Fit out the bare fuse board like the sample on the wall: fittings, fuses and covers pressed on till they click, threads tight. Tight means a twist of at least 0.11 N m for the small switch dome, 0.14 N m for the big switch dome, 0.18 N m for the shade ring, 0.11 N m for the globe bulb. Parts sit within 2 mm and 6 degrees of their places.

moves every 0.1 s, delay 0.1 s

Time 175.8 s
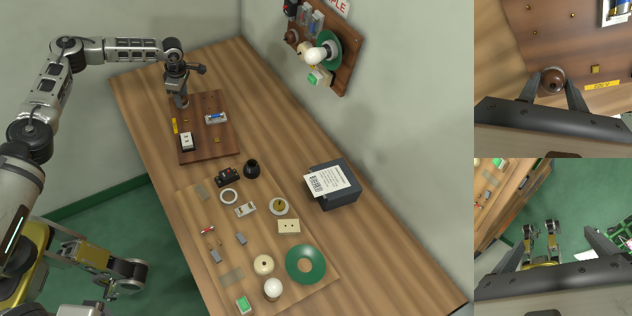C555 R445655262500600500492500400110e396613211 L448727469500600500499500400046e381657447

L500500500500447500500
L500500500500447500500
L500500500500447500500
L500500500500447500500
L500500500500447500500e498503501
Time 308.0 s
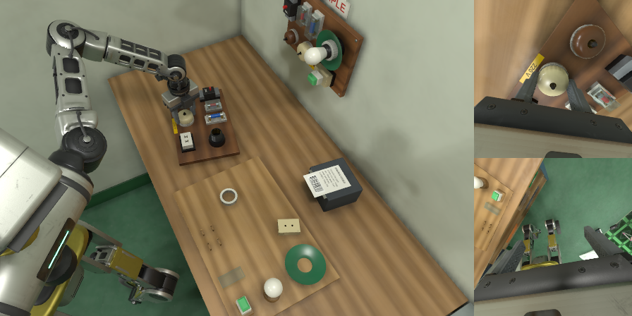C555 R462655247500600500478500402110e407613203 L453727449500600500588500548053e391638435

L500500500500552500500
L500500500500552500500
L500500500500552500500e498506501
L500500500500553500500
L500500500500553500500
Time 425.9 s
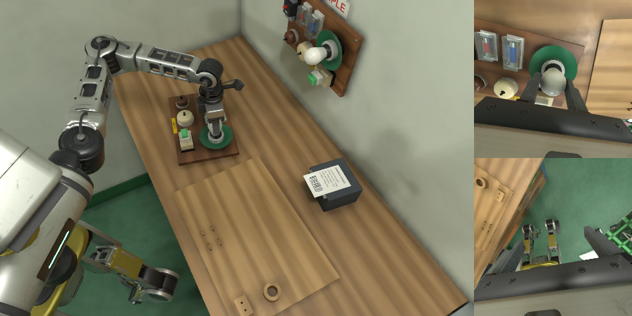C555 R462655247500600500478500402110e407613203 L480712427500600500501500400044e410653440

L500500500500554500500
L500501500500554500500e501502500
L500501500500554500500
L500502499500554500500
L500502499500554500500
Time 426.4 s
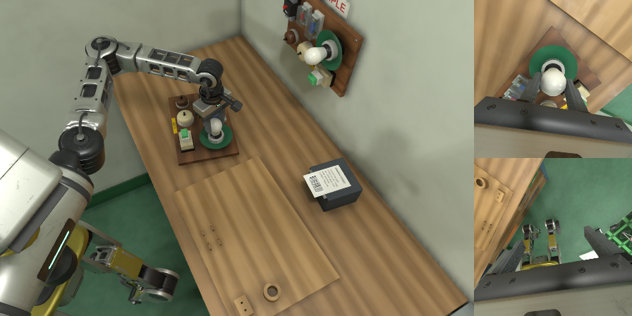C555 R462655247500600500478500402110e407613203 L480713427500600501415500447044e410653440

L500502500499554500500e501502500
L500502500499554500500
L500502500500554500500
L500502499500554500500
L500502499500554500500e499503501
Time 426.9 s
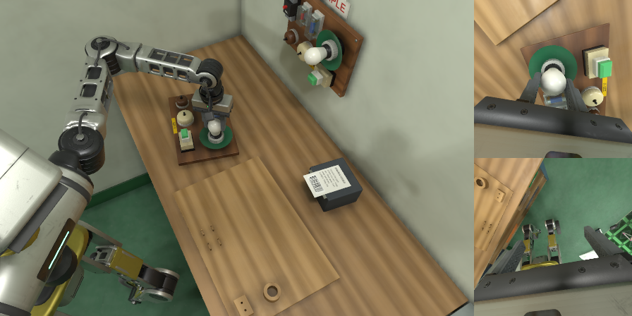C555 R462655247500600500478500402110e407613203 L480713427500600500411500545044e410653440

L500502500500553500500
L500501500500548500500
L500501500500538500500
L500501500500523500505
hold
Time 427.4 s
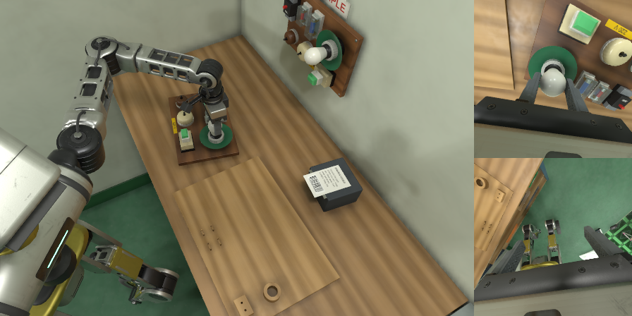C555 R462655247500600500478500402110e407612203 L480713427500600500472500596044e409654440

hold
L500501500500502500505
hold
hold
L500500500500501500510
L500500500500501500508
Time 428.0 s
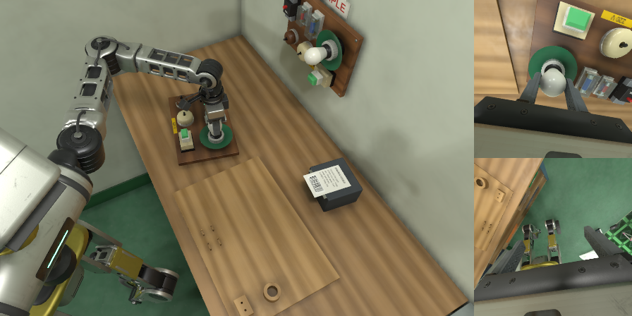C555 R462655247500600500478500402110e407612203 L480713427500600500475500597048e409654440

hold
hold
L500499500
L500493500
L500485500
L498477498
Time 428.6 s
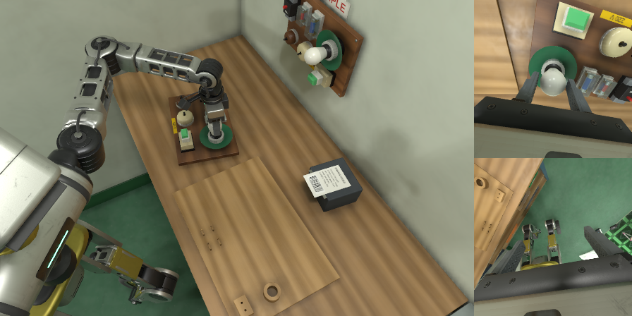C555 R462655248500600500478500402110e407612203 L480711427500600500476500597051e409653440

L494472495e497504500
L485473486
L475479477
L468487473
L467494472500500501529
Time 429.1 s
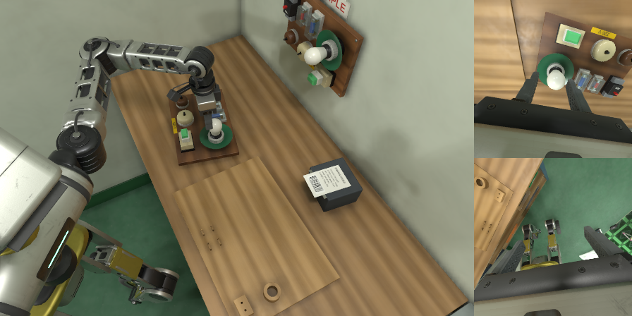C555 R462655248500600500478500402110e407612203 L472698419501600500476500597051e402654440

L471498475
L477499479
L483499484
L488500489
L494500494
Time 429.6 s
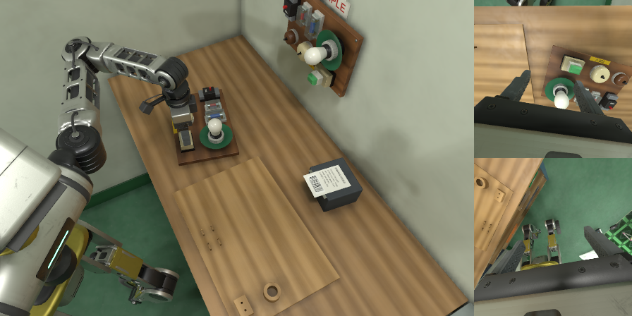C555 R462655247500600500478500402110e407612203 L459697408500600500476500597080e394653438

hold
L500500500
hold
hold
hold
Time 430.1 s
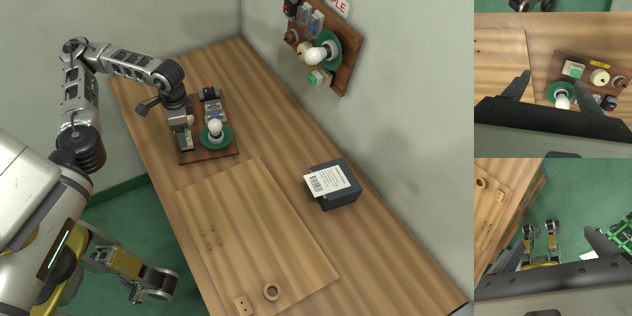C555 R462655248500600500478500402110e407612203 L458697407500600500476500597080e394653438

hold
hold
hold
hold
hold
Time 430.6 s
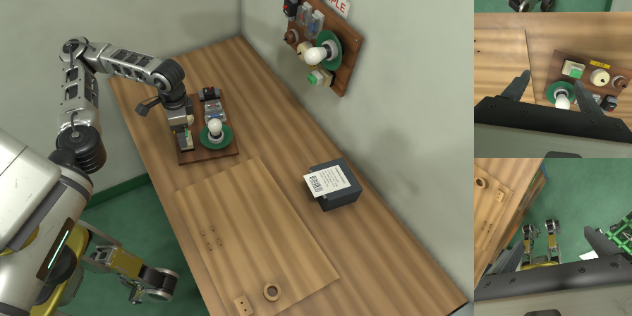C555 R462655247500600500478500402110e407612203 L458697407500600500476500597080e394653438

done
